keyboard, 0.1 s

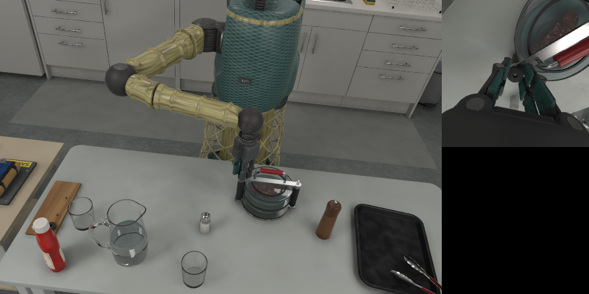R 144 921 948, 0 100 0, 57 0 -82, 27. Base. Camera 1071, 5 65 76, 100 -7 0

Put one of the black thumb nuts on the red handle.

> e11 x27
